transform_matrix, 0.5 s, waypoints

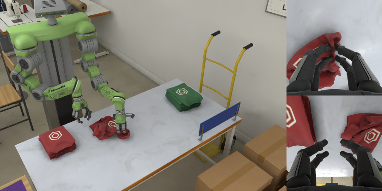R 369 -26 159, 11 3 -99, -5 100 3, 32, tips 19 -24 146, 18 24 146, -18 24 147, -18 -24 147. L 525 169 64, 5 0 -100, 77 -64 4, 0, tips 19 5 147, 18 -10 146, -18 -9 147, -18 7 148. Base. Camera 1750 -541 1322, -67 48 -57, 59 81 -1
right matrix: -0.993 -0.054 0.109 0.369 -0.051 0.998 0.031 -0.026 -0.111 0.025 -0.994 0.159; gripper: 0.032; thumb: 0.019 -0.024 0.146; index: 0.018 0.024 0.146; middle: -0.018 0.024 0.147; ring: -0.018 -0.024 0.147
left matrix: 0.641 0.766 0.052 0.525 0.767 -0.642 -0.003 0.169 0.031 0.041 -0.999 0.064; gripper: 0.000; thumb: 0.019 0.005 0.147; index: 0.018 -0.010 0.146; middle: -0.018 -0.009 0.147; ring: -0.018 0.007 0.148
base: 0.000 0.000 0.000

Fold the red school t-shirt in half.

right matrix: -0.951 -0.256 0.175 0.382 -0.237 0.964 0.124 -0.029 -0.200 0.077 -0.977 0.174; index: 0.018 0.024 0.147; ring: -0.018 -0.024 0.146
left matrix: 0.602 0.768 0.220 0.537 0.788 -0.616 -0.005 0.169 0.132 0.176 -0.976 0.165; thumb: 0.019 -0.028 0.124; index: 0.018 0.033 0.115; middle: -0.018 0.036 0.113; ring: -0.018 -0.039 0.111
